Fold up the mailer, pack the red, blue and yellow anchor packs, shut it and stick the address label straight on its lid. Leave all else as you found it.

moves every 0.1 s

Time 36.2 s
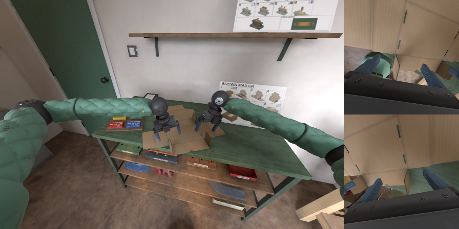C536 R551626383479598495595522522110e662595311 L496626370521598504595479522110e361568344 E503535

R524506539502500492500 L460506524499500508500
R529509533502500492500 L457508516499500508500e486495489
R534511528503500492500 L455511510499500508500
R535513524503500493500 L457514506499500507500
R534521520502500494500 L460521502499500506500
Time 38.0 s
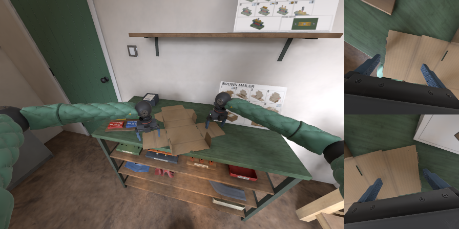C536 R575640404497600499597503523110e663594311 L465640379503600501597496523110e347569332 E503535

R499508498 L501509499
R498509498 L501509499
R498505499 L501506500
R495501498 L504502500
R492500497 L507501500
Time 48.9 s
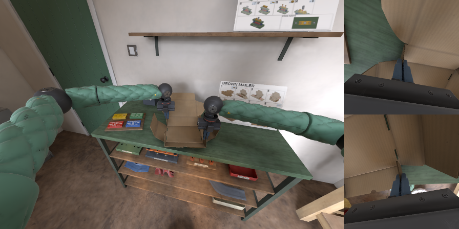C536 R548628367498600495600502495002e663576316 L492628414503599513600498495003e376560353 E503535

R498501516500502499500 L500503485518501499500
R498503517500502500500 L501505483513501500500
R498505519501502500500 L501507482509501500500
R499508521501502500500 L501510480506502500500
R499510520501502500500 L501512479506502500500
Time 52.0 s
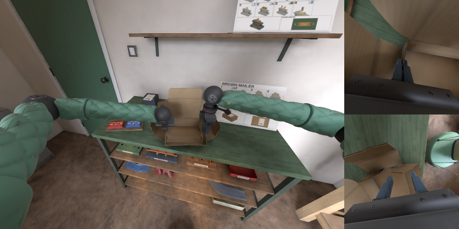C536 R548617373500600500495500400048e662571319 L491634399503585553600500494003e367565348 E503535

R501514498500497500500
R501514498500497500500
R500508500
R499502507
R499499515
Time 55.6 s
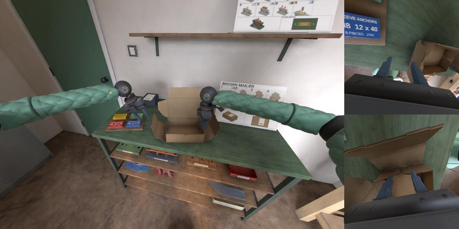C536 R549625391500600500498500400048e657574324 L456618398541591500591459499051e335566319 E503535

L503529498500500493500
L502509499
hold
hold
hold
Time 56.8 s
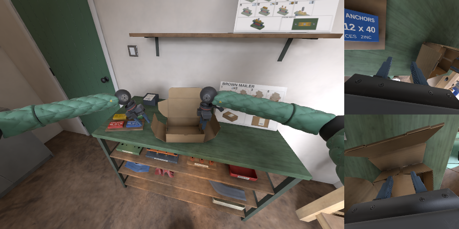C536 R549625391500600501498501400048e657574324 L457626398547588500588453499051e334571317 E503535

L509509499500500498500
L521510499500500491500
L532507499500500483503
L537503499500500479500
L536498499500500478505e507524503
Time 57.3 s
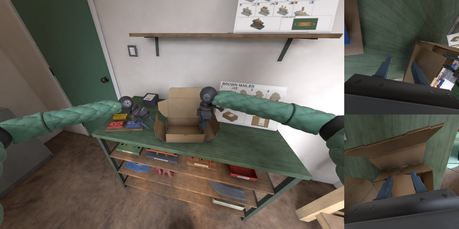C536 R549625391500600500498500400048e657574324 L470630398566575499575434499056e336579318 E503535

L535495499500500478500e508526503
L534494498500500479500
L533493498500500484500
L533493498500500489500
L531494498
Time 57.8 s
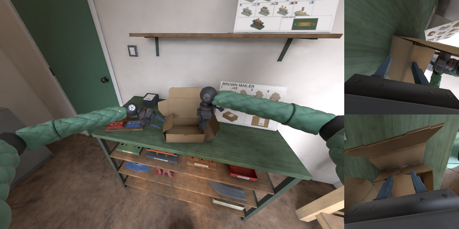C536 R549625391500600500498500400048e657574324 L487627398585552499552415499056e340590320 E503535

L526494498500500500506
L521495498500500507500
L516497498500500513509e517478525
L513500499502499519500e520467529
L509503499504497524497
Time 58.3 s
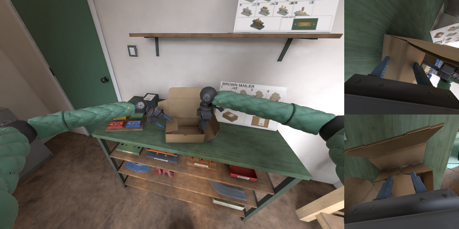C536 R549625391500600500498500400048e657574324 L496627397573568501568427499065e347583329 E503535

L506507499507494526500
L503510499510492525491
L502511499513492525500
L500510499515493525492
L499509499516493525500
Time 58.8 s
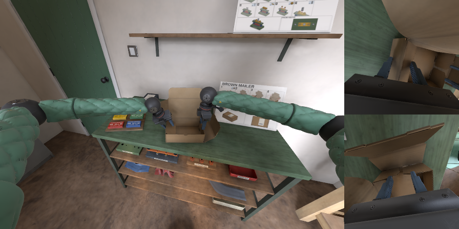C536 R549625391500600500498500400048e656574324 L496632397535590525593464498048e357567341 E503535

L499508499516495524490
L496507499517496523487
L496506499517498520490
L494504499516498514490e519493513
L492503498514499509490e512497508
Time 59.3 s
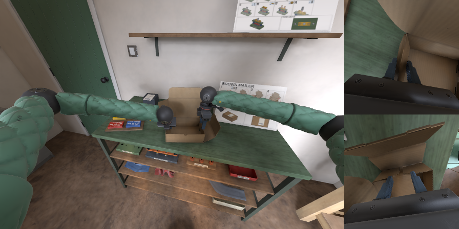C536 R548624391500600501498501400047e656574324 L494634397503584554600497499024e370559351 E503535

Re497505502 L491505498508500505490e503504502
L491508499502500502490
L493511499
L496512499498500500493
L497509499499500500486
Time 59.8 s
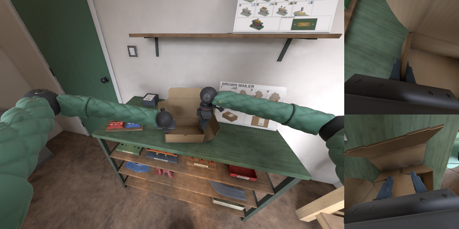C536 R549625391500600501498501400048e656575325 L492637398501581558600500499009e370560351 E503535

hold
hold
hold
hold
hold
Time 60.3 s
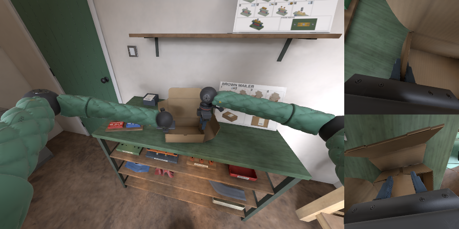C536 R549625391500600501498501400048e656575325 L492637398501581559600500499009e370560351 E503535

hold
L499511500498500501508
L498514500498501502500
L498518500498501504500
L497521500499500505500
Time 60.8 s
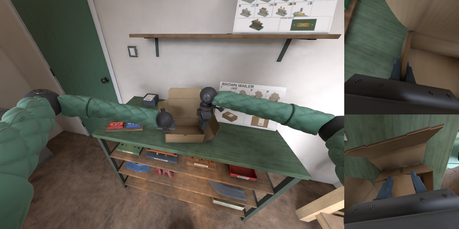C536 R549625392500600501498501400048e656575325 L492637398500581558600501498010e371561352 E503535

L497523500499500507508
L496524500499500508500
L497520501501500506508
hold
L497518502504499503508
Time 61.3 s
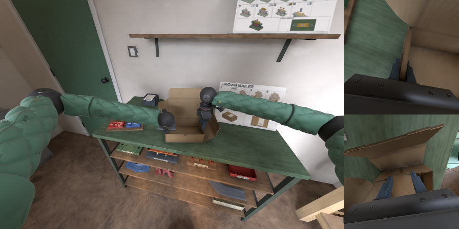C535 R549625392500600501498501400048e656575326 L492639398497584555600506497012e373560353 E503535

hold
hold
hold
R499492499 L498512502503499500490
R501478499500498500500 L499507501503499498500
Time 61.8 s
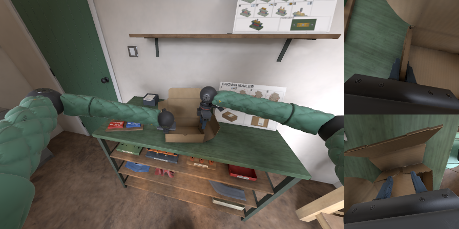C536 R549623392500600500498500400048e656574325 L491639397497584554600505497012e373560353 E503535

R506461502503486502500 L499502500502499496500
R513454503505472505503 L499498499501499495500
R525458504506465507500 L499498498502500498495
R535469503505464508500 L500497497502500500495
R544482503504464509500 L500498497502500501495
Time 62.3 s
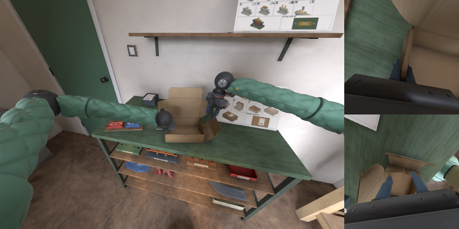C536 R561605393488599505548511413051e665568315 L492639396501584554600500498009e370561350 E503535

R547494503504464510500e526503466 L500499499501500500500
R548502503505464511500
R545507503506464511500
R533521502508465512500
R520536501511465513500
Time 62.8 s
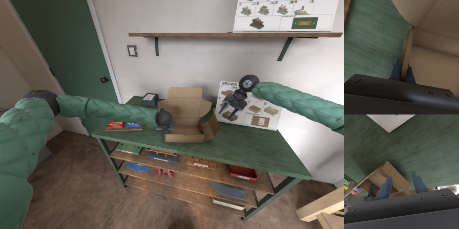C536 R581608395468595502584529454051e678571296 L491638396501584554600500498009e369561350 E503535

R507545500513466512500
R500545500514469511500
R497530499510480507500
L499499499
R498498499501499500500
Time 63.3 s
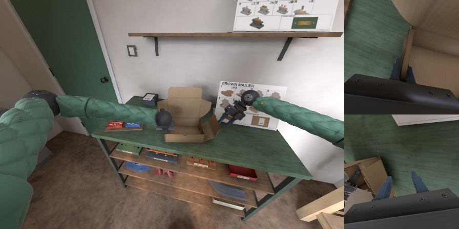C536 R583625395453588501588547498051e680581289 L491638396501584554600500498009e369561350 E503535

hold
R499499499
hold
L499500499
L498500499
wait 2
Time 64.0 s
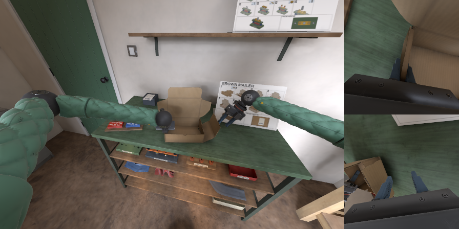C536 R583625395453588501588547498051e680581290 L491639396501584554600500498009e369561350 E503535

hold
R496504498e497501505
R491509498500500501500
R478510499501500509500
R467507499501500517500
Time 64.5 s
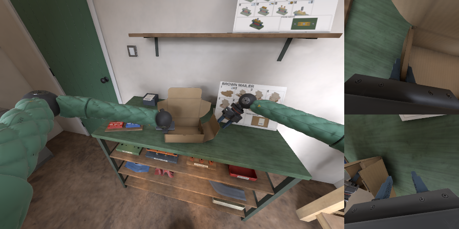C536 R577630395446584501584554498051e679583290 L491639396501585553600500498009e369561350 E503535

R463503500501500521500
R465498500500500521504
R465495500500501522500
R465494500501501521500
R466494500501500517500e489522508
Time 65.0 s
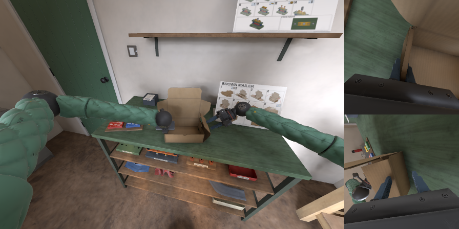C536 R559628396418558503558582498055e676594290 L491639396501585553600500499009e369561350 E503535

R467494499501500512500
R470494499
R474494499500500499506
R479495500500499492500
R482497499500500486509
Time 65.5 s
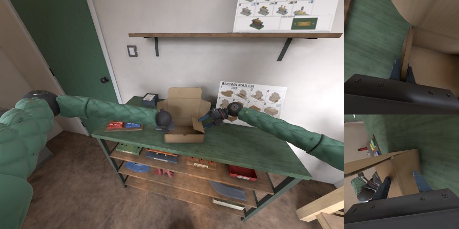C536 R547626396418557502557582499064e672597295 L491639396501585553600500498009e369561350 E503535

R487500499501501480500
R491504499502503476497
R494508499505505475500
R496510499509508474493
R499510499513508475500e491481519
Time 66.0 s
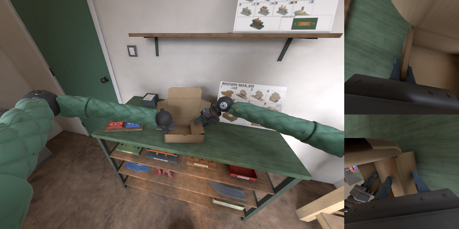C536 R543629396449585515586552498055e669586306 L491639396501585553600500498009e369561350 E503535

R499509498514507475492
R500509499515506475500
R500508499515505476490
R502508499516504478488
R503506498516502480490
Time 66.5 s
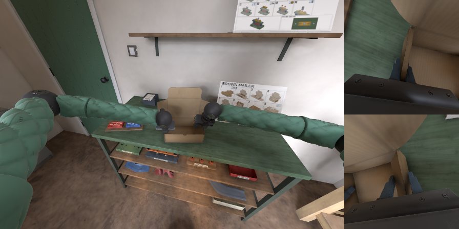C536 R545633396487590541599516498036e664580314 L491639396501585553600500498009e370561350 E503535

R504505498515501485486
R505504498513501491490
R506506498508500496490
R506509498502500499490
R504511499
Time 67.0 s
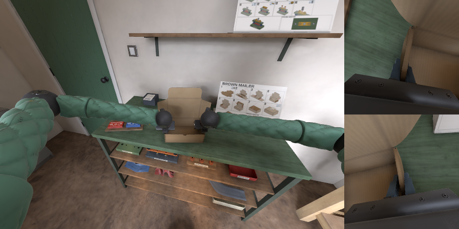C536 R548635396501581558600500497014e663581315 L491639396501585552600500498009e370561350 E503535

R502512499499500500493
R502509499499500500485
R500508499
R500508499498500500500
hold
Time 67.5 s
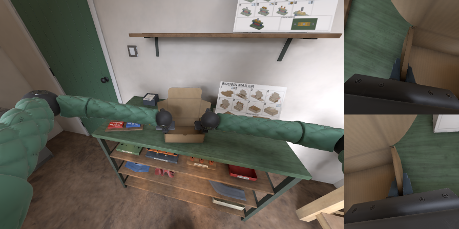C536 R548636396501581559600500498008e664582315 L491639396501585552600500498009e370561350 E503535

hold
hold
hold
R499511499498500499508
R498514499498500498500
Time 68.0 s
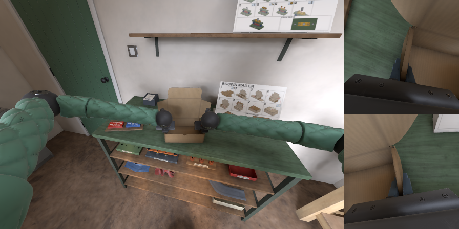C536 R548636396501581559600500498008e663582315 L491639396501585552600500498009e370561350 E503535

R498518499498500496500
R499517499500501495508
R500518500502501494500
R500519501503501494508
R500519501503501494500
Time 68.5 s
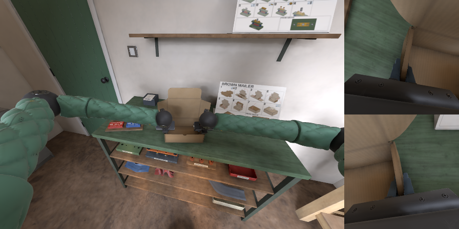C536 R548639396504584555600495500011e662582318 L491639397501585552600500498009e370561351 E503535

R500518501503502495508
R500518502504502496500
R499517502
hold
R499515501504502498519 L499499500502500500521
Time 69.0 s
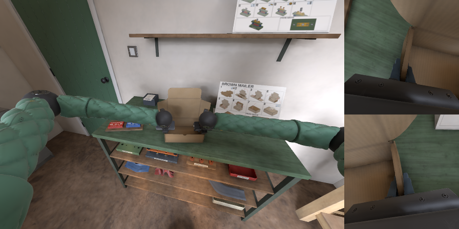C535 R548639396505584554600494500011e661582318 L491639397501585552600500498009e370561351 E503535

R498506500503502502500 L498499499
R497497499502503505500 L497497499501500500500
R498491501505502504500 L497492502504501500500
R499485503507501501503 L498486504507501499504
R499475501 L499475502
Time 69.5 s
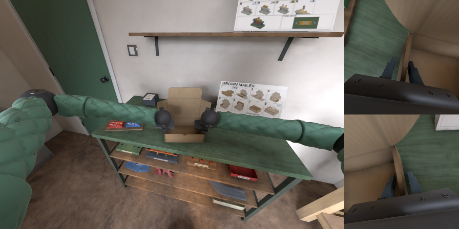C536 R548635395501583556600500498033e663581315 L491635397502582557600500497035e368560349 E503535

R499466499 L499466499
R500460499 L499461498e500478499
R502458499499503501507e500482504 L494459497500498500540
R510460496493513507500e500482502 L476461491498492498540
R517460494488523513500 L455464485496485495521
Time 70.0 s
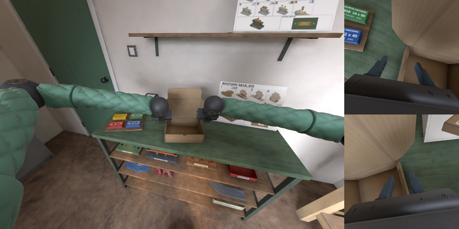C536 R550615395502586551599506485040e664573315 L484616394499583556600498505075e364549346 E503535

R521463492485527515500 L441473484494479494500
R521463493484528515500 L438478490493475493500
R522463494484529515500 L436488500492471491500
R520465496484528516500 L436496508491468490500
R518468501484528516500 L437503513490466490500e473509473
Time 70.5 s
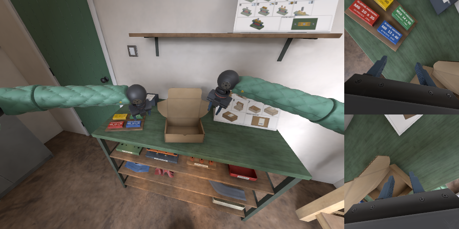C536 R562597393495597525574520436040e668567312 L452609394489591540584487553076e343549328 E503535

R516471506483529516500 L438504516490464489500e477508475
R512477513484528515500 L441505516490465490500e480509478
R510480519484528515500 L439505516490465490500e482511479
R507482525484528515500 L440504517490465490500e485508481
R505486528485528516500e488504514 L441506516490466489500e488506483
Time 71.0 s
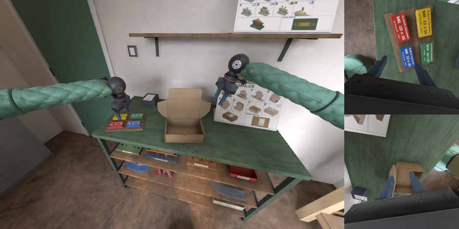C536 R567587400477597505532512406040e668566313 L424612402489598517539488591076e331553314 E503535

R504488530485528516500 L443507516491466489500
R504486529486526514500 L447511516492467490500
R503494517491516509500 L459531511493475493500
L476540507496486496500
L489529502498493499500
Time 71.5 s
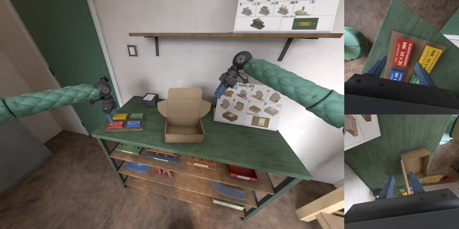C536 R569582411459591497498496400040e665567315 L400626409500600500489500599076e326559306 E503535

hold
hold
hold
hold
L501499500
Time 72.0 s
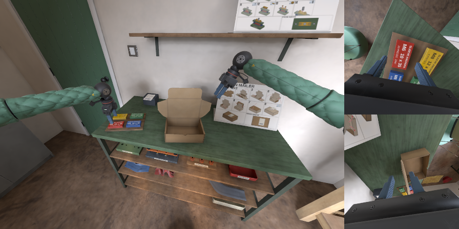C536 R569582411459591498498496400040e665567316 L400626409500600500488500599076e326559306 E503535

R501500500 L502499500
R502499499
L502497499
hold
hold
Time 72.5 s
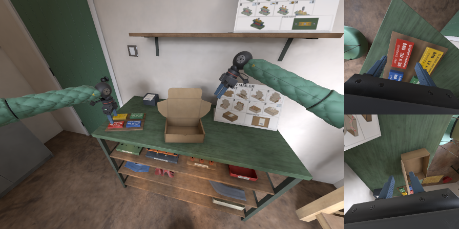C536 R569582411459591498498496400040e665567315 L400626410500600500488500599076e326559307 E503535

R501499499 L500501499
L500514500
L500527501e506509509
L500528500e506508509
L500521499
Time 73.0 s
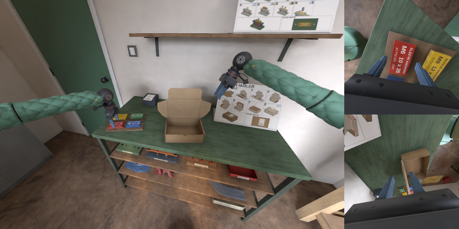C536 R569583412459591498498496400040e665567315 L400637410500600500488500599076e327562308 E503535

L501514498
L501508499
L501503499
hold
hold
L501498499500500500476
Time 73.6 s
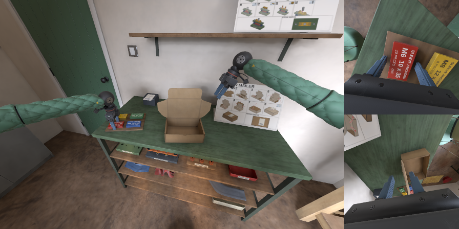C536 R569583411459591498498496400040e665567315 L400640410500600500488500599076e327563308 E503535

hold
hold
hold
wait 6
L500498498
hold
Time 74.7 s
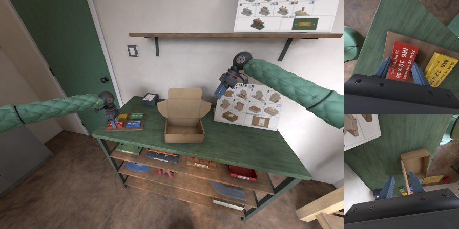C536 R569583411459591498498496400040e665567315 L400640410500600500488500599055e327563308 E503535

hold
hold
L500489499501500500495
L500477499
L501457499
L504443498
